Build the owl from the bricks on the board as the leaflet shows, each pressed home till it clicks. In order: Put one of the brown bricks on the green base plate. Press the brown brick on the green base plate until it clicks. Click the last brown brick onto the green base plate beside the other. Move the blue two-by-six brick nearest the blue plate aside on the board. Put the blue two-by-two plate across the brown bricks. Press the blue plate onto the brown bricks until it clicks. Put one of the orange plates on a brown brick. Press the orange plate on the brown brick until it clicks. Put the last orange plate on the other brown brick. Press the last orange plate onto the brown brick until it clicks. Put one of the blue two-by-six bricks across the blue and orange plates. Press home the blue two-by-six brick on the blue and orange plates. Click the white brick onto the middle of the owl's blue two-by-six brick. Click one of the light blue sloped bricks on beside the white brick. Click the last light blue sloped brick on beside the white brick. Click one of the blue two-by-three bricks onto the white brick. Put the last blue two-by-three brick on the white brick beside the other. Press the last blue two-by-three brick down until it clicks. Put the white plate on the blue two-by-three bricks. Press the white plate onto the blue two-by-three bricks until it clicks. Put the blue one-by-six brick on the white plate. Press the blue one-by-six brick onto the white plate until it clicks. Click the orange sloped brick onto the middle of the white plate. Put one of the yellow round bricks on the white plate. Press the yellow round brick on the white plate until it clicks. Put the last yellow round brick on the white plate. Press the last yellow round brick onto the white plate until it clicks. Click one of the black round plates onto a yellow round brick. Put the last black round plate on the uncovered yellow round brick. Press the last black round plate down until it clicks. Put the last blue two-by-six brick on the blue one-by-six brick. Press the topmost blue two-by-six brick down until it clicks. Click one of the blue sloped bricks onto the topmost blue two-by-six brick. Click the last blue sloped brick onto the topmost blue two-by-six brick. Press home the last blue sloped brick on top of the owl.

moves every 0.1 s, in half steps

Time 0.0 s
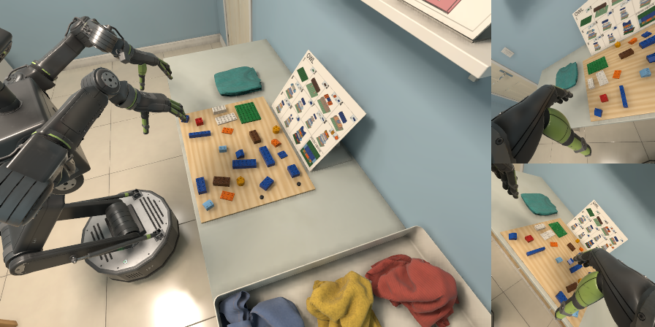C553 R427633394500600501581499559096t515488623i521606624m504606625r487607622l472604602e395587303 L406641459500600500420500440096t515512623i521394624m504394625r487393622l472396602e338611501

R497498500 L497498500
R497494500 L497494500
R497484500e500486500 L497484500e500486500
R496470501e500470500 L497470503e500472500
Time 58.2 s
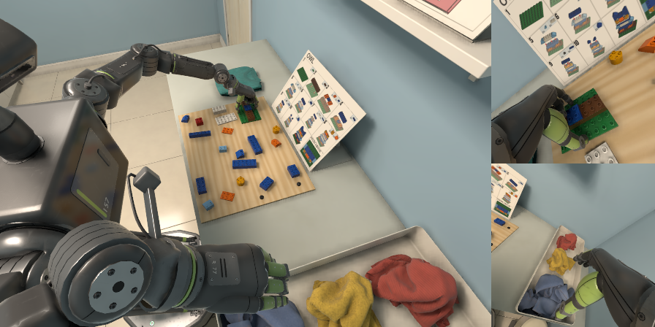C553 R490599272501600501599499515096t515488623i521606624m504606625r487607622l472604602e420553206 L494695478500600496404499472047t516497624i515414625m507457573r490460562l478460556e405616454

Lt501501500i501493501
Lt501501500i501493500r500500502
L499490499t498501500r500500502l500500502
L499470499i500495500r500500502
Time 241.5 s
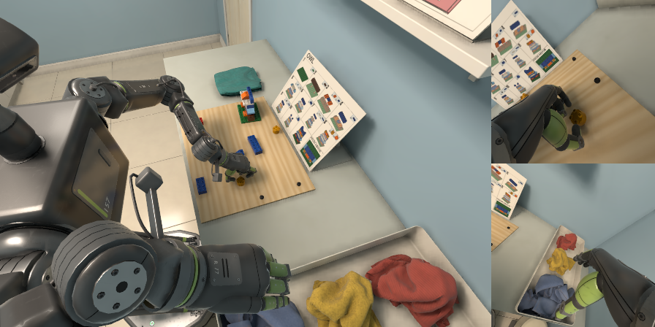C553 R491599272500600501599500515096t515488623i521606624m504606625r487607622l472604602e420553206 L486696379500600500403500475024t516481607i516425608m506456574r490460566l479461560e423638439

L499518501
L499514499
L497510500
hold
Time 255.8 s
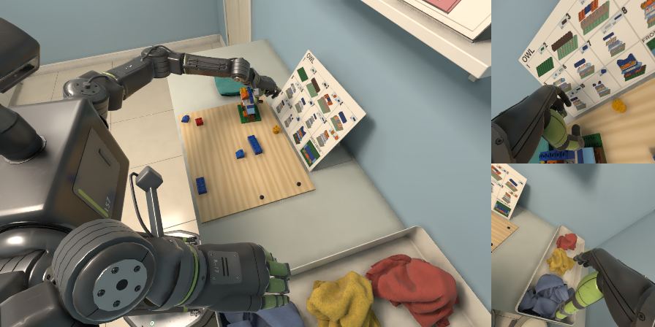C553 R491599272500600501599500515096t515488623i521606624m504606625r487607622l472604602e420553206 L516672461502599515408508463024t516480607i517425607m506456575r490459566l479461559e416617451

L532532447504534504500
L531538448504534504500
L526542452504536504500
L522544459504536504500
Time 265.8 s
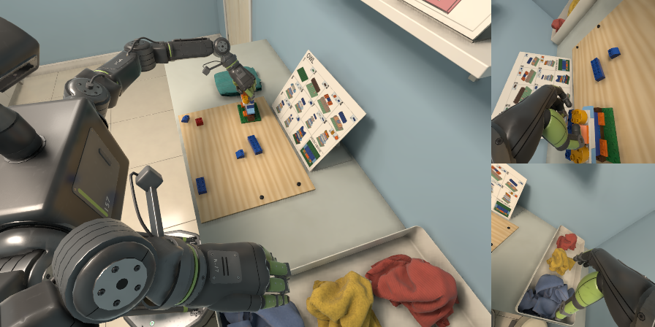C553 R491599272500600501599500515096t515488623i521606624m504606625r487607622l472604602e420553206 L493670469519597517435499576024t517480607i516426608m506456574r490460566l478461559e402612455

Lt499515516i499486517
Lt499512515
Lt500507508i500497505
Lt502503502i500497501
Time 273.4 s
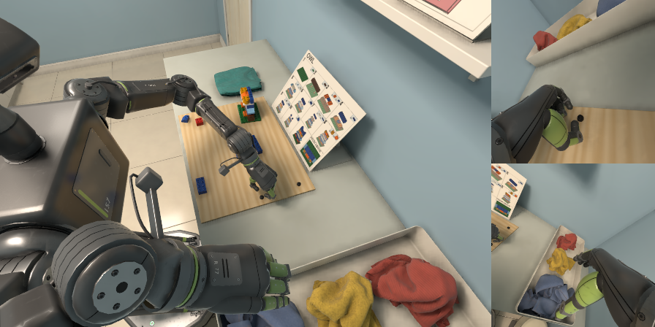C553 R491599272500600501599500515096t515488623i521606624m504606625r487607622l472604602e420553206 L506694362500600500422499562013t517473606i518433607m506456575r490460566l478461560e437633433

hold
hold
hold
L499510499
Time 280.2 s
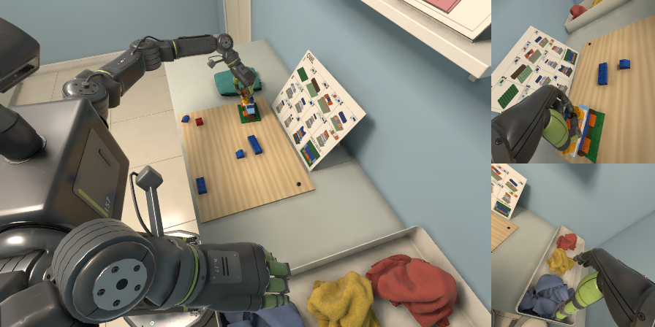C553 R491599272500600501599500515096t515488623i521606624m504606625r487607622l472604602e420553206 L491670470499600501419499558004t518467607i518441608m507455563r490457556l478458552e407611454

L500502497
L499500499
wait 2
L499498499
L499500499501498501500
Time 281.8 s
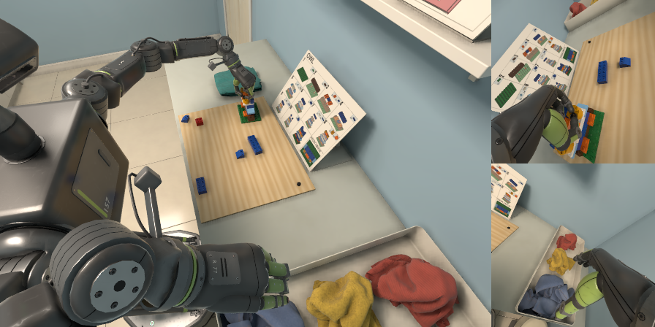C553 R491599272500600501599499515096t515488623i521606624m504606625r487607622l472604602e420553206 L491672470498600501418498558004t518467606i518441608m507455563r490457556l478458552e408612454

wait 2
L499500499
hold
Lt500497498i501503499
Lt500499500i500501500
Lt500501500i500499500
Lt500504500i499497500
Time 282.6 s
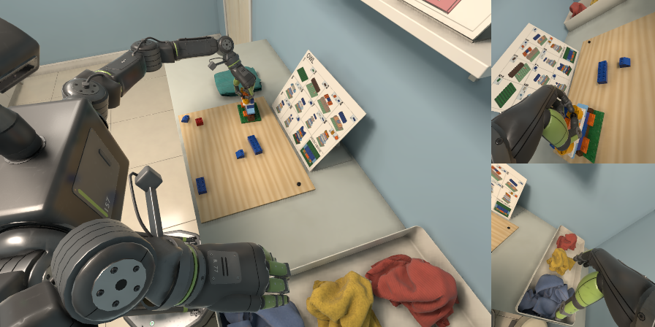C553 R491599272500600501599499515096t515488623i521606624m504606625r487607622l472604602e420553206 L491672470498600501418498558005t518468607i519441607m507455563r490457556l478458552e408612454

Lt500505500i499495500
Lt500503500
hold
Li500496501
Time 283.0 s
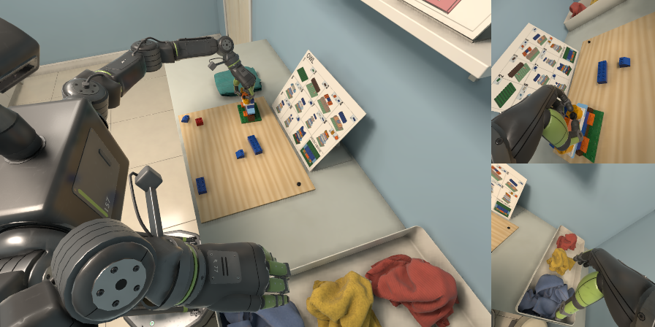C553 R491599272500600501599499515096t515488623i521606624m504606625r487607622l472604602e420553206 L491672470498600501418498558010t518472607i518438607m507455563r490457556l478458552e408612454

L500496497
L502484493
L506472486
L518472464501498499500m500501504r500501502l500501502
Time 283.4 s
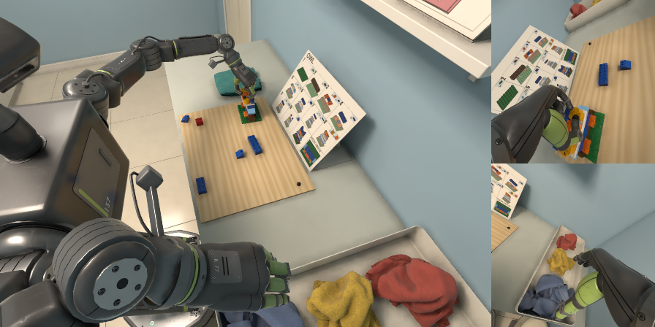C553 R491599272500600501599500515096t515488623i521606624m504606625r487607622l472604602e420553206 L492669468498600501418498557012t518472607i518435608m507455563r490457556l478458552e408611454

L530480438501494499500m500500506r500502506
L538492419500492500500m500500506r500501504l501503504
L546498409500490500500m500500506
L550504405499488499500i499500500m500501505r500500502l500500502
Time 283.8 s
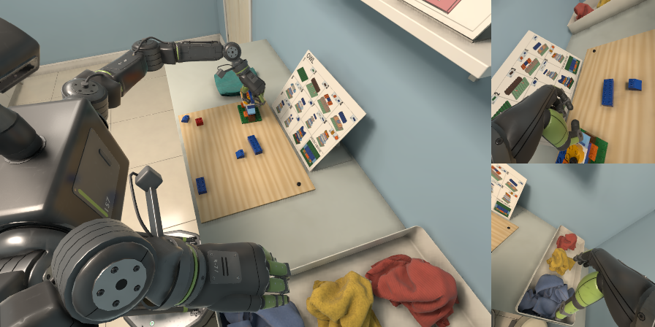C553 R491599272500600501599500515096t515488623i521606624m504606625r487607622l472604602e420553206 L501668450498600502415498552011t518472607i518435608m507456572r490458561l479461556e409612454

L550508405499486499500r500500503l500500502
L547510405500486500500r500500502e536504488
L547512405500486500500r500500502l501501502e538504485
L547514405500486497500e546510481
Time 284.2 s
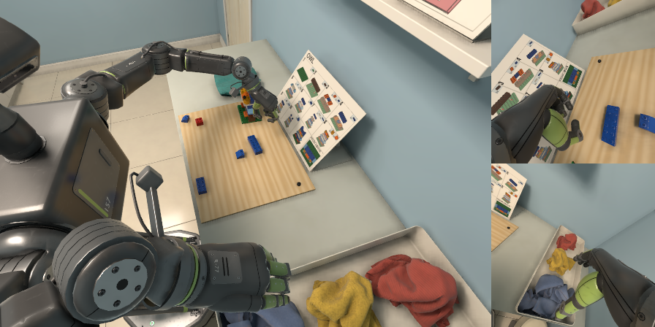C553 R491599272500600501599500515096t515488623i521606624m504606625r487607622l472604602e420553206 L513671429498600501410498543011t518472607i517435608m507457574r490459564l479462558e418613451

L546516406500486497500l500500502e550512477
L547518408499486499500r500501501
L547520408500488500500
L547522408500488500500r500501501
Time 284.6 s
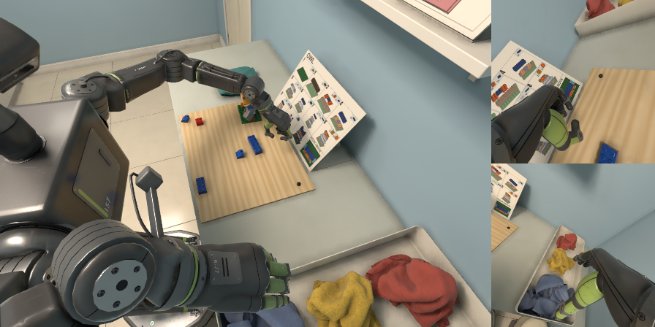C553 R491599272500600501599500515096t515488623i521606624m504606625r487607622l472604602e420553206 L522676412499600501406498535011t518472607i517435608m507457574r490459565l478461560e430617444

L546524409499486499500
L546528409500486497500
L544528410500486497500
L541532416500486500500e558520436
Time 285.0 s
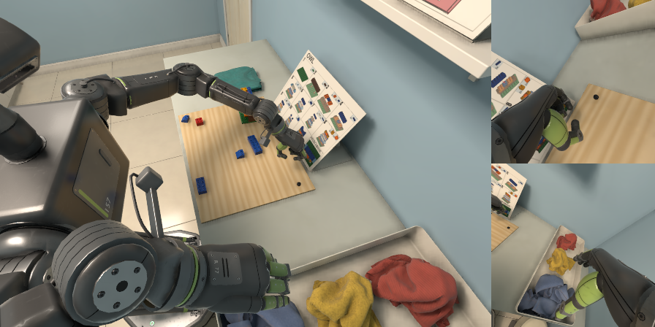C553 R491599272500600501599499515096t515488623i521606624m504606625r487607622l472604602e420553206 L534683389499600500403499524011t518472607i517435608m507457574r490460566l478461560e443622433

L540536423500486500500e552520433
L534536437500488497500e541522439
L521538452500490497500
L512532472
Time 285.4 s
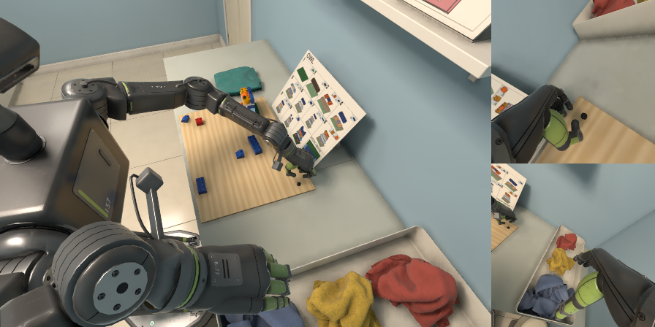C553 R491599272500600501599500515096t515488623i521606624m504606625r487607622l472604602e420553206 L541691376500600501401499516011t518472607i517435608m507457574r490460566l478461560e452626420

L504524487500496500500
L500512497
hold
L499498501
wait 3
L499498504
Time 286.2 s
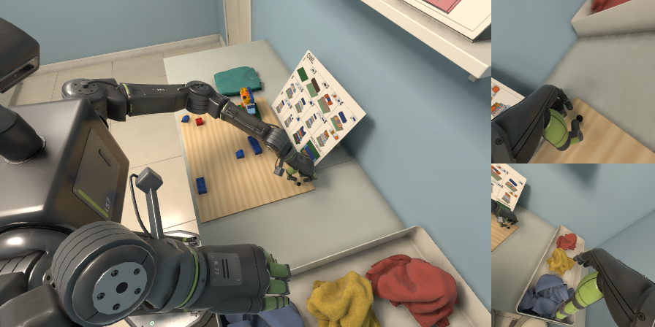C553 R491599272500600501599500515096t515488623i521606624m504606625r487607622l472604602e420553206 L542694375499600501401499514011t518472607i517435608m507457574r490460566l478461560e454628417

hold
hold
hold
L499510501499500499500t499501500i500499500
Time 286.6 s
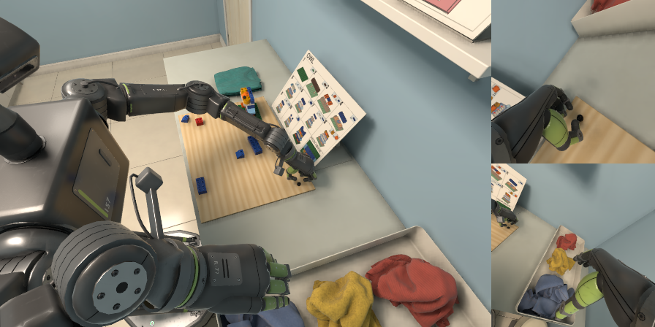C553 R491599272500600501599500515096t515488623i521606624m504606625r487607622l472604602e420553206 L542694375499600501401499514011t518472607i517435608m507457574r490460566l478461560e453628417

L500522500
L499526499
L499522501
L499518501
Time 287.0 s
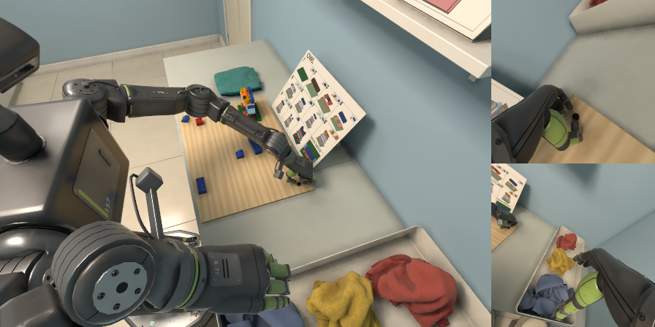C553 R491599272500600501599500515096t515488623i521606624m504606625r487607622l472604602e420553206 L542700375500600500401500514012t517473607i517434608m507457574r490460566l478461560e453631415

L497512500
hold
hold
hold
L499498501t500495500i500505500
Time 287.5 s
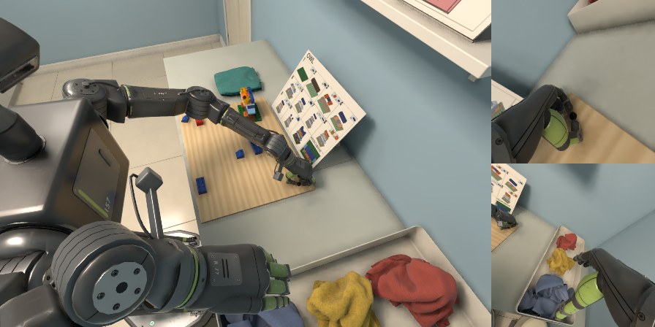C553 R491599272500600501599500515096t515488623i521606624m504606625r487607622l472604602e420553206 L542701375500600500401500515012t517473607i517434608m507457574r490460566l478461560e453632414

hold
Li501505500
Li501505500
Lt501499500i501505500
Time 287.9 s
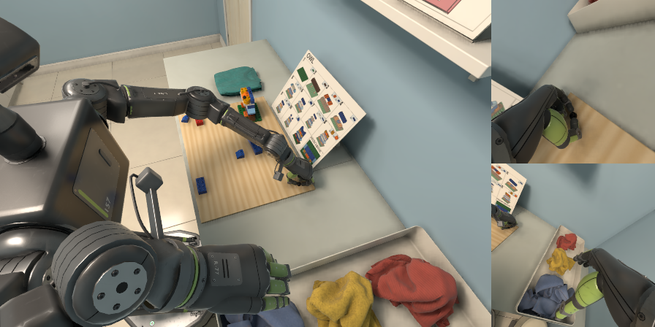C553 R491599272500600501599500515096t515488623i521606624m504606625r487607622l472604602e420553206 L542701375500600500401500515004t517468607i518440608m507457574r490460566l478461560e453632414

Lt500498500i500505500
Lt500500499i500501499
Lt500498498i500503498m500500498r500500498l501499498
Li501503497m500500497r500500497
Lt501496498i501504498m500500497r500500497l501499497
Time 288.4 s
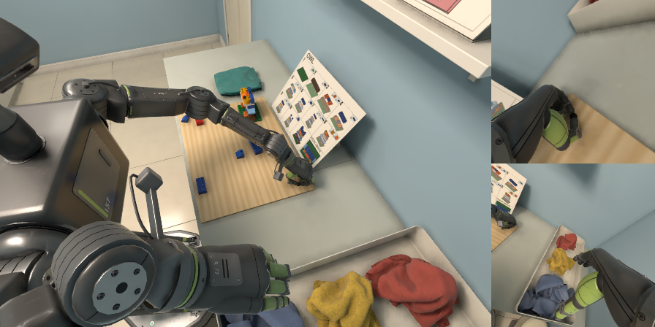C553 R491599272500600501599499515096t515488623i521606624m504606625r487607622l472604602e420553206 L542701375500600500401500515003t517468606i518441608m507456572r490460564l479461558e453632414

L499490501m500500497r500500497
L497472503t500499499i500503499m500500497r500500497l500500498
L493454513500496500500m500500497r500499498l500500498
L484442532500488500500
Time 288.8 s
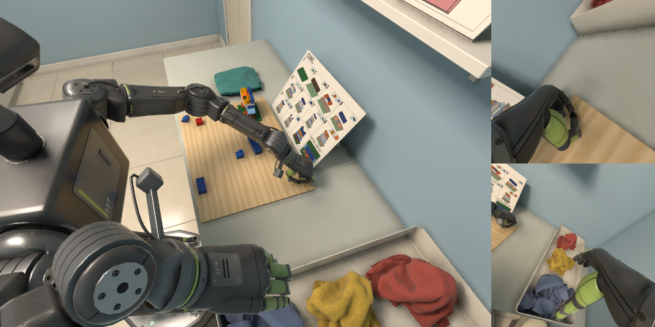C553 R491599272500600501599500515096t515488623i521606624m504606625r487607622l472604602e420553206 L541696376500600500401500513003t518467606i518441608m507456568r490460561l479460555e453630417

L472438555500480500500e478468555
L462438573500476500500
L456444584500476500500
L454452591500476500500t500498499i501504498
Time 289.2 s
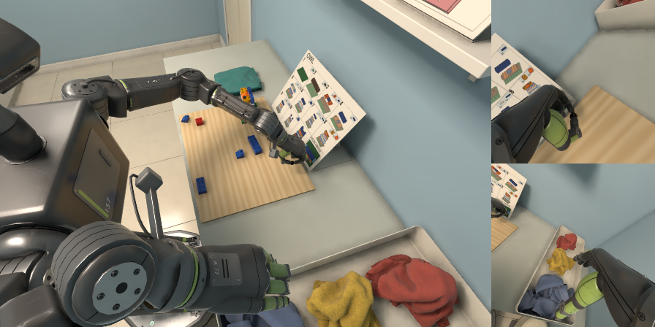C553 R491599272500600501599500515096t515488623i521606624m504606625r487607622l472604602e420553206 L534683391500600500400500497003t518467606i518441608m507456567r490459560l479460555e445624431

L453458592500474500500i501505498r500499499l500499499
L453462592500474500500t500497499m500499499r500499498
L453466592499474501500t500496498i501506497m500499498l500499498e445474547
L451468594499474501500i501505497m500499498r499499498e443472544
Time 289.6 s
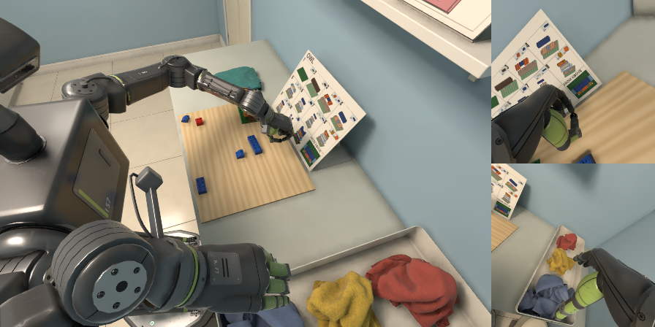C553 R491599272500600501599500515096t515488623i521606624m504606625r487607622l472604602e420553206 L524675411501600500403501477004t518467607i518442608m507456566r490458559l478459553e432619442

L453470595500476500500t499498498i500503498m500500499r499500499e443476538
L453472595501476501500t499498499m500501501r500500501l500500501e441478534
L450474595501474501500m500501502e443476530
L450476595500474500500i501504498r500500502l501501502
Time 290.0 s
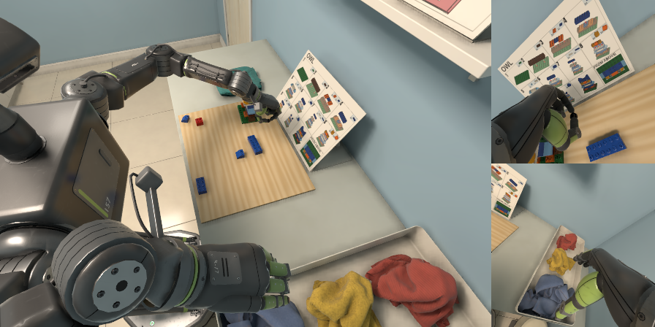C553 R491599272500600501599500515096t515488623i521606624m504606625r487607622l472604602e420553206 L513669433501600500409501458003t517467607i518441608m507456566r490458559l478459553e419613450

L451480594500476500500
L451482597500474500500
L451484597500474500500
L451486597500474503500
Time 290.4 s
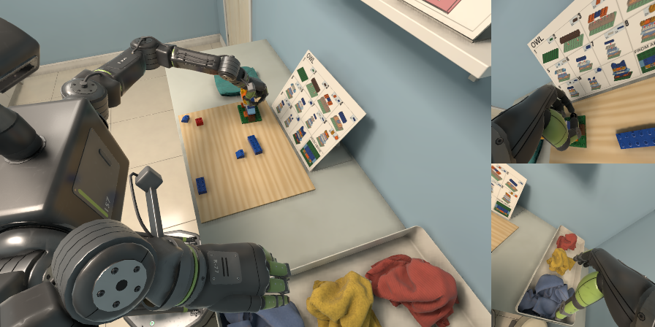C553 R491599272500600501599500515096t515488623i521606624m504606625r487607622l472604602e420553206 L503666454501600500419501441003t517467607i519441608m507456567r490458560l479460555e407610455

L451488594501474501500
L453494592500474500500
L457502583500476500500
L463506569500476500500
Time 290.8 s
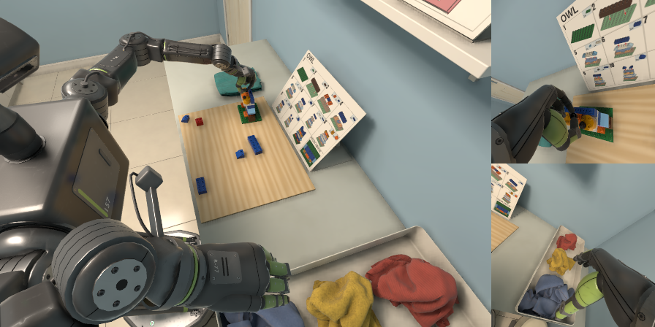C553 R491599272500600501599499515096t515488623i521606624m504606625r487607622l472604602e420553206 L492665474500600500432500427003t517467607i519441608m507456567r490458560l479460555e399607456

L472512549501478499500
L484518529501484499500
L493514513501490501500
L497504503
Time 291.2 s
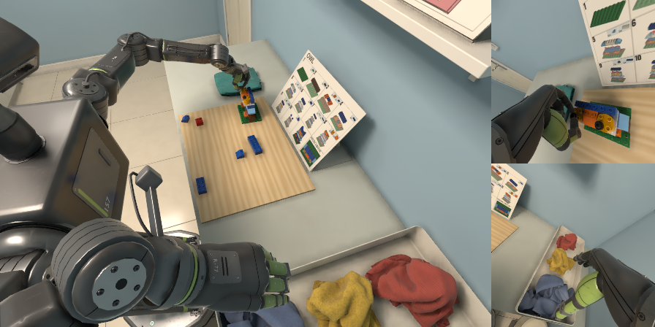C553 R491599272500600501599499515096t515488623i521606624m504606625r487607622l472604602e420553206 L489668482500600500442500419003t517467607i519442608m507456567r490458560l479460555e398608456

hold
hold
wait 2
L499498496
L500498494
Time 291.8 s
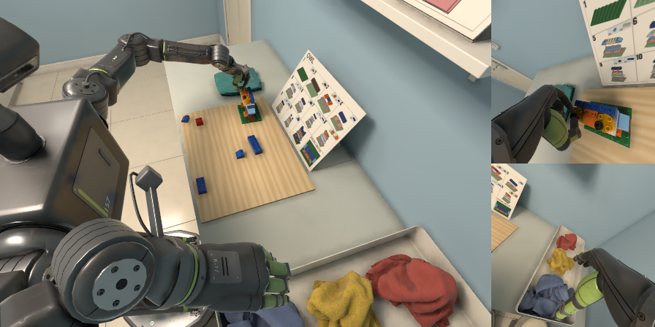C553 R491599272500600501599499515096t515488623i521606624m504606625r487607622l472604602e420553206 L488669482500600500442500419003t517467607i519442608m507456567r490458560l479460555e398608456

hold
hold
hold
L499498499499498499500
L500502497496498499500
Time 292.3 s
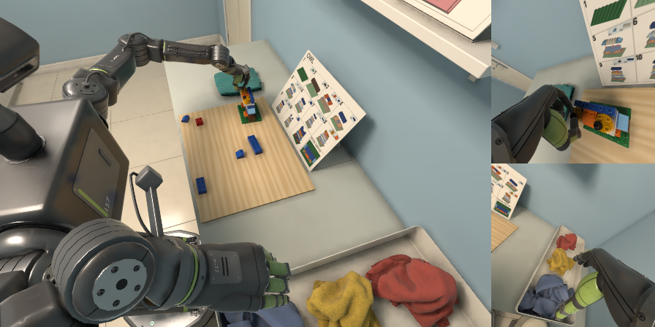C553 R491599272500600501599499515096t515488623i521606624m504606625r487607622l472604602e420553206 L489669482500600499443500418003t517467607i519442608m507456567r490458560l479460555e398608456

L499504499497498500500
L499506499497498500500
L499504499
L499502499
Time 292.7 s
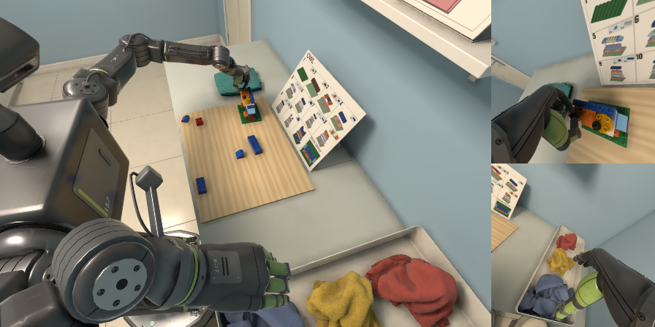C553 R491599272500600501599500515096t515488623i521606624m504606625r487607622l472604602e420553206 L489670482501600497443498418003t517467607i519442608m507456567r490458560l479460555e399608456

hold
hold
hold
L500500497501500501500
L500502497501498504500
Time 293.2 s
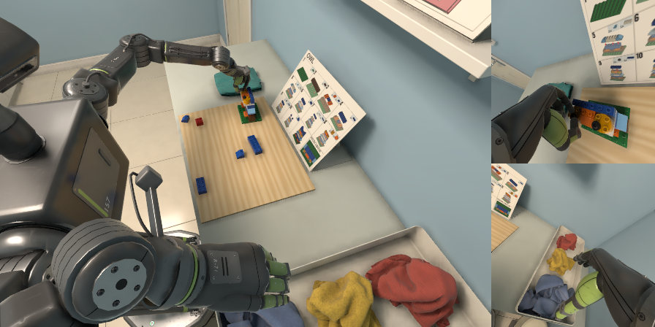C553 R491599272500600501599499515096t515488623i521606624m504606625r487607622l472604602e420553206 L489671482500600498444498417003t517467607i519441608m507456567r490458560l479460555e399608456

L499502499
L499504499
L497508500
L497510500t501497498l500500499
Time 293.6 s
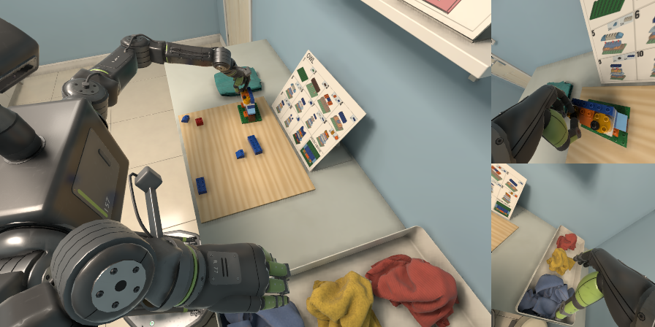C553 R491599272500600501599499515096t515488623i521606624m504606625r487607622l472604602e420553206 L489672482499600498444498417003t517467607i519441608m507456567r490458560l479460555e400609456

L497510500m500500499r500500499
L499510499t501496498i501505498m500499498r500500498l500499498
L499510499r500499497
Lm500499498l500499498
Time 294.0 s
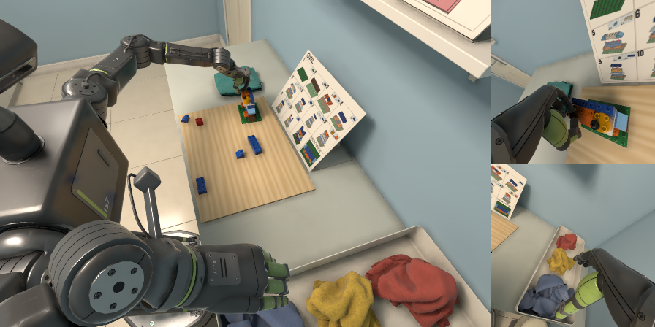C553 R491599272501600501599499515096t515488623i521606624m504606625r487607622l472604602e420553206 L489672482499600498444498417004t517467606i519441608m507455565r490458558l478459553e400609456

L499506499
L499502499
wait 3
L499498499
hold
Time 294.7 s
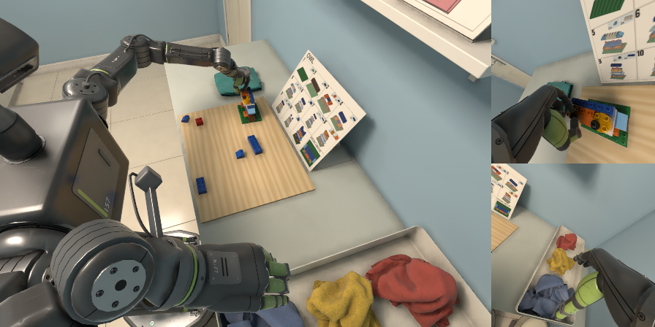C553 R491599272500600501599499515096t515488623i521606624m504606625r487607622l472604602e420553206 L489672482499600498444498417004t517467607i519441608m507455564r490457557l478459552e400609456

hold
hold
L499498499
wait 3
Lt500497498i500503498
L499500499t500499500i500501500
Lt500501500i500499500
L499502499t500504500i500496500
Lt500506501i500495500
Lt500503500
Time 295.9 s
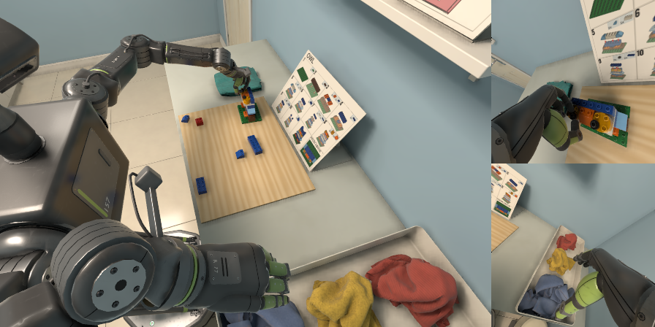C553 R491599272500600501599499515096t515488623i521606624m504606625r487607622l472604602e420553206 L488672481499600498444498417010t517472607i519439607m507455564r490457557l478459552e400609456

Li499495502
L500500500
L500498500i499496502
L500490500i500496502
L500482500i500496502
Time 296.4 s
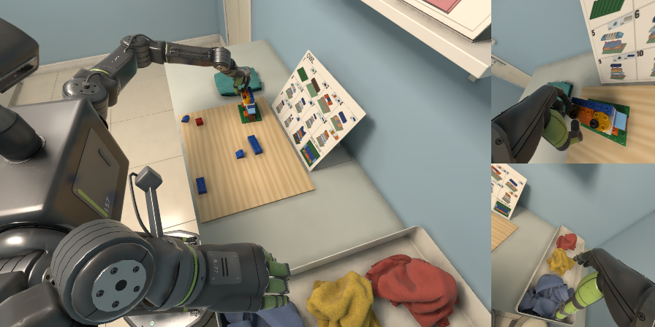C553 R491599272500600501599499515096t515488623i521606624m504606625r487607622l472604602e420553206 L489671482499600498444498417012t517472607i518435609m507455564r490457557l478459552e400609456

L500478500i500497500m500500501r500500501l500500501
L499480499i499500499m500501505r500500503l500500503
L497486497i499501499m500501507r500500504l500500503
Lm500501507r500502506l501502505
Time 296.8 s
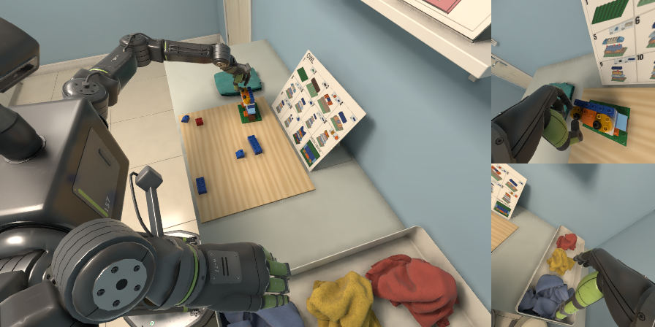C553 R491599272500600501599499515096t515488623i521606624m504606625r487607622l472604602e420553206 L489668482499600498444497417011t517472607i517434608m507456570r490458561l478459555e399608456

Ll500501503
Lm500500503r500502503
Lt499507500i499493500r500500502l500500502
Lt498514505i498482507r500500502
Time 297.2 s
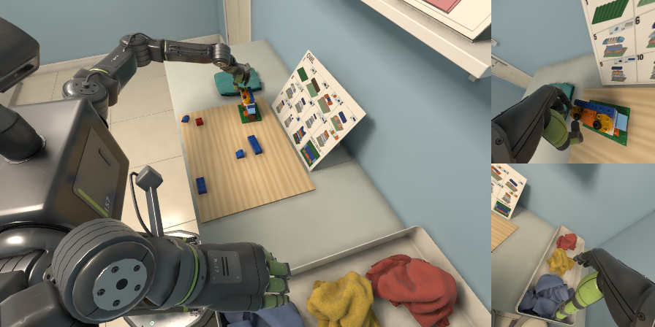C553 R491599272500600501599500515096t515488623i521606624m504606625r487607622l472604602e420553206 L489668482499600498444497417014t517473607i517433608m507456574r490460565l478460558e399608456

Lt498518513i498476517
Lt499518516i499483515l501501501
Lt500513511
Lt501505504
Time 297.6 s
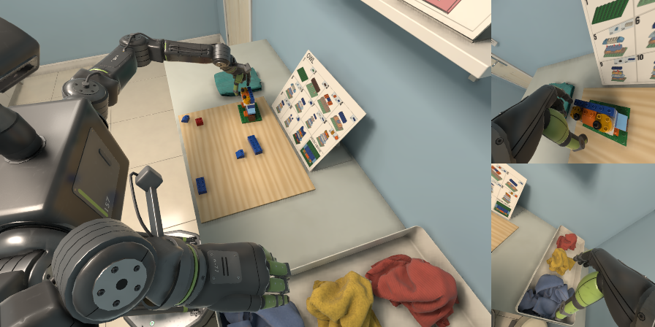C553 R491599272500600501599500515096t515488623i521606624m504606625r487607622l472604602e420553206 L489668482499600498444497417049t516497624i515409625m507456574r490460566l479461560e399608456

hold
Lt501501500
L499494499t499502500
L499482499
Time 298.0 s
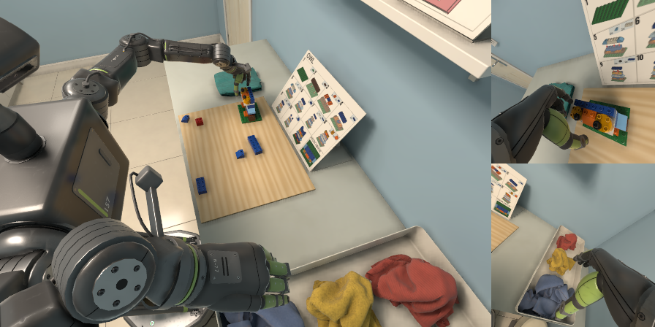C553 R491599272500600501599500515096t515488623i521606624m504606625r487607622l472604602e420553206 L489668482499600498444497417049t516497624i515409625m507456574r490460566l479461560e399608456

L499470499
L500466500501500499500
L503466506504500496500
L512476519511500492500
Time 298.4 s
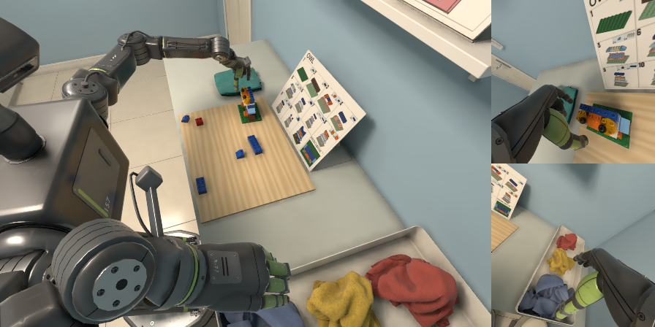C553 R491599272500600501599499515096t515488623i521606624m504606625r487607622l472604602e420553206 L490661483501600500444501417050t515498624i515409625m507456574r490460566l479461560e399607456

L522486532520502489500
L525496532521502488500
L519500526519500488500
L511500514
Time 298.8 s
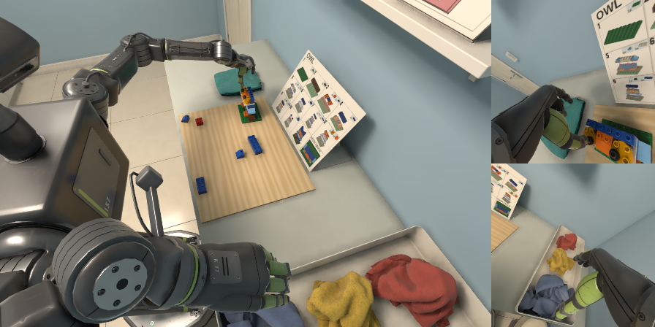C553 R491599272500600501599500515096t515488623i521606624m504606625r487607622l472604602e420553206 L495661490509599514444517419050t515498624i515409625m507456574r490460566l479461560e400608456

hold
hold
hold
L497502500
L499508501
